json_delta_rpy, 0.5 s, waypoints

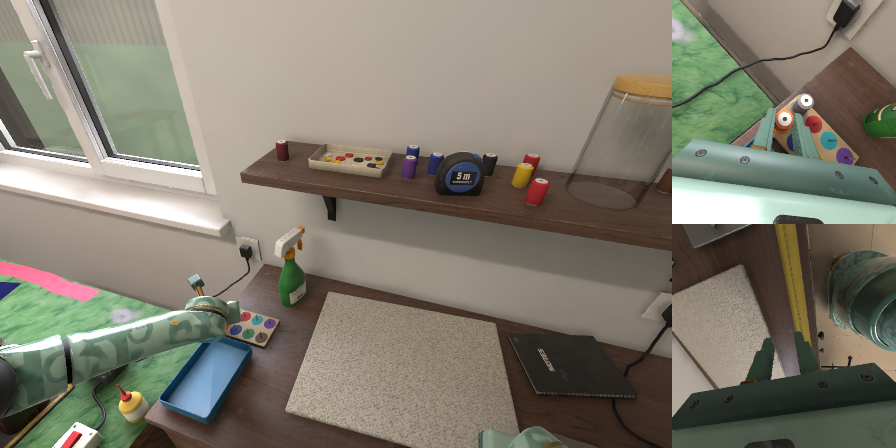R 316 -119 935, 24 1 -97, -97 -1 -24, 29. L 510 461 858, 54 42 -73, 61 -79 -1, 23. Base. Head 18 34. Camera 124 28 1476, 79 26 -56, 31 -95 0

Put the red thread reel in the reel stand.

{"left": {"position": {"x": -2.1, "y": -1.3, "z": 4.0}, "grip": 0.35}, "head": {"pan": -0.1, "tilt": 0.1}}
